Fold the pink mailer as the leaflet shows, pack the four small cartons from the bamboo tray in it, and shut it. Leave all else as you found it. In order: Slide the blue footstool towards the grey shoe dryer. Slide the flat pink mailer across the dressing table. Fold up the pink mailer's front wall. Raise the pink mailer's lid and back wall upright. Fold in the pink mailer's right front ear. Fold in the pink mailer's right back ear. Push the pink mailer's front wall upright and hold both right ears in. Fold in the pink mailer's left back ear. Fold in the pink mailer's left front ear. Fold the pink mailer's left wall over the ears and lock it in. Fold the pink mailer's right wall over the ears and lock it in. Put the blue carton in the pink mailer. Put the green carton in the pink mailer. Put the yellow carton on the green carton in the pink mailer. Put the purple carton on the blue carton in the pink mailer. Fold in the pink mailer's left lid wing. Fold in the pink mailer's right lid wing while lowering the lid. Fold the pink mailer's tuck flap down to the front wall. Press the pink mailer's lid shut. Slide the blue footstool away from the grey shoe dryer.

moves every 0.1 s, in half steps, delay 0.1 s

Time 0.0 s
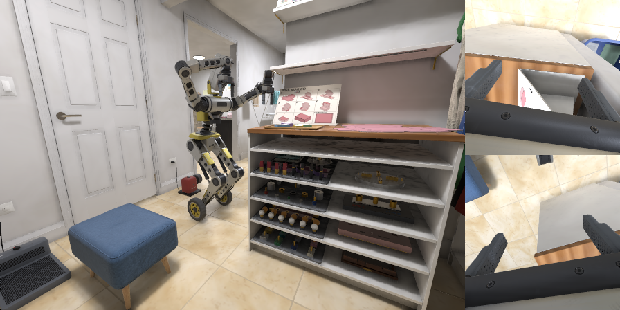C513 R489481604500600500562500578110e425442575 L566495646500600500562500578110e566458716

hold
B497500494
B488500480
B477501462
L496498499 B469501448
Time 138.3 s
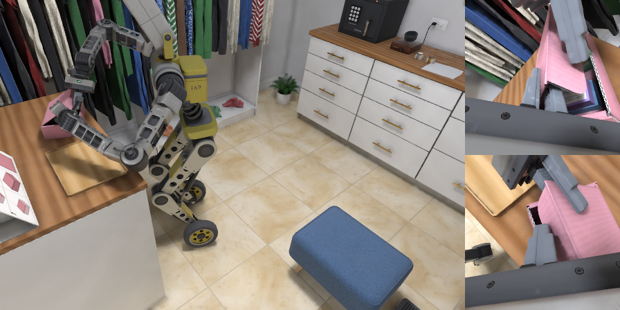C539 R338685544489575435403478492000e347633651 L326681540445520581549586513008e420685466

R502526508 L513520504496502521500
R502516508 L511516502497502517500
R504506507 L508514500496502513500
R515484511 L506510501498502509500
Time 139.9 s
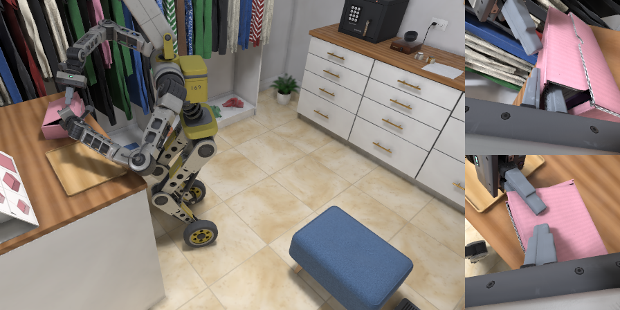C539 R328680548488576436403478492000e348634654 L328685541442513581531595507008e425692468

hold
hold
L500502500502500500532
L500500500
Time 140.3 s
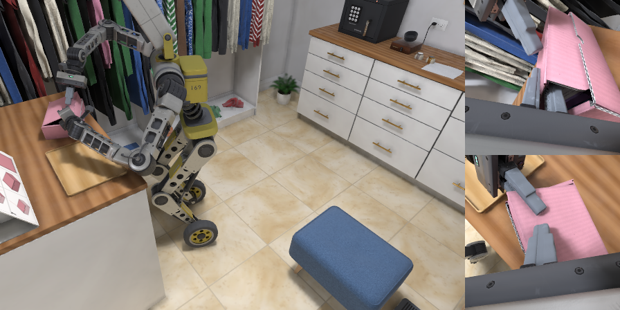C539 R328681548488576436403478492000e348634654 L328685541442513581531595507008e425692468

hold
L502498498
L509498474
L516500446
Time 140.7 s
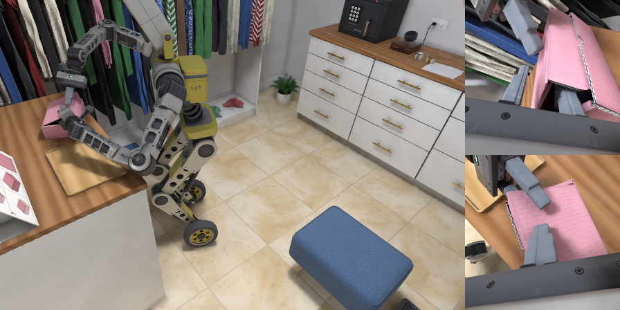C539 R328680548488576436403478492000e348634654 L328685540443512581532595508040e425692468

L518500427
R500506500 L522496424
R504514501 L532468435
R507526503 L542444443
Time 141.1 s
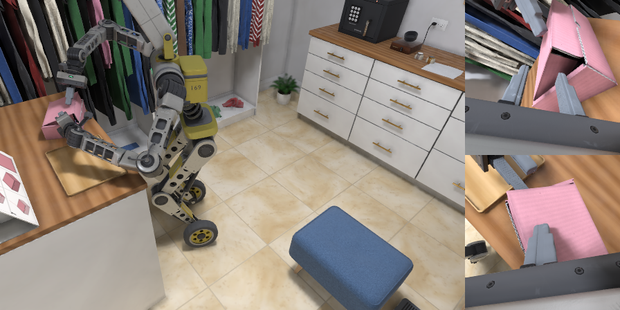C539 R329681548488576436403478492000e348634654 L333684525442512581532594508040e432691464

R509534502 L545426448
R509534502 L544426457
R508530500 L529452474
R506526501
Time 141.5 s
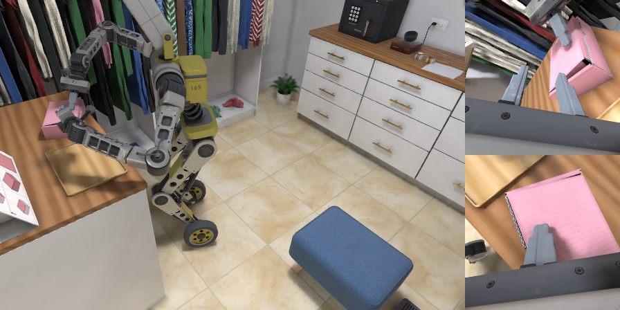C539 R331688548488576436403478492000e348636654 L343669515442512581532595508040e443680458

R504522501 L500498500
R502516500 L498500500
hold
R500502500
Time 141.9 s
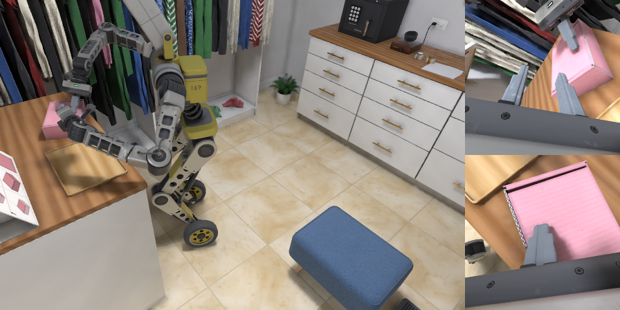C539 R331691548488576436403478492000e347638654 L343668515442512581532595508040e443680458

hold
hold
R500478500500500500540
R501452504500500500540
R508432519500500500540
